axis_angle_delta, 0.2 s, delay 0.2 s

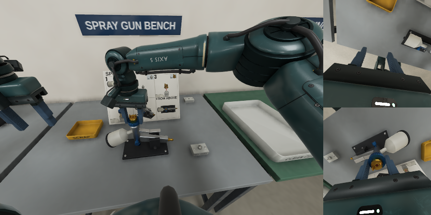R 407 125 178, -1 0 -100, 1 100 0, 44. L 311 361 244, 0 0 -100, 28 -96 0, 59. Base. Camera 117 6 456, 80 4 -60, 5 -100 0

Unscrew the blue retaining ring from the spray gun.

right position: -0.2 -0.3 0.1; rotation: 0.00 0.00 1.00 51.5; gripper: 3.4
left position: -0.1 -0.1 0.1; rotation: 0.82 -0.57 -0.05 0.1
base: 0.0 0.0 0.0
